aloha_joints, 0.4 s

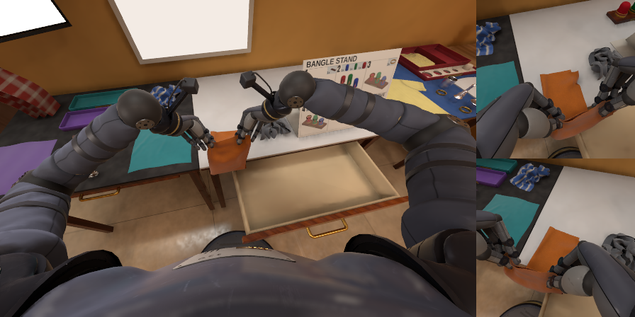R joints 73 42 -73 121 74 -71 82, 435 -25 951, -37 45 -81, 93 15 -34, 0, tips 15 42 126, 23 54 127, 2 52 127, -12 44 119, -28 49 109. L joints 51 41 -48 131 59 -91 95, 426 65 951, -22 -54 -81, -93 -14 34, 0, tips 13 -44 124, 22 -52 126, 3 -50 127, -11 -43 119, -27 -49 109. Torso joints 647. Base. Head -3 58. Camera 119 -4 1344, 53 -3 -85, -5 -100 0
[0.898, 0.719, -0.845, 2.288, 1.032, -1.589, 1.655, 0.00, 0.013, -0.044, 0.124, 0.022, -0.052, 0.126, 0.003, -0.050, 0.127, -0.011, -0.043, 0.119, -0.027, -0.049, 0.109, 1.280, 0.737, -1.267, 2.111, 1.287, -1.243, 1.436, 0.00, 0.015, 0.042, 0.126, 0.023, 0.054, 0.127, 0.002, 0.052, 0.127, -0.012, 0.044, 0.119, -0.028, 0.049, 0.109, 0.647, 0.000, 0.000, 0.000, -0.054, 1.012]

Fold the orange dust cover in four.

[0.887, 0.711, -0.855, 2.208, 1.010, -1.542, 1.591, 0.00, 0.021, -0.087, 0.099, 0.018, -0.025, 0.112, 0.006, -0.035, 0.119, -0.011, -0.043, 0.119, -0.027, -0.049, 0.109, 1.262, 0.711, -1.277, 2.025, 1.277, -1.216, 1.376, 0.00, 0.021, 0.090, 0.098, 0.017, 0.024, 0.112, 0.005, 0.037, 0.118, -0.012, 0.044, 0.119, -0.028, 0.049, 0.109, 0.647, 0.000, 0.000, 0.000, -0.053, 1.012]
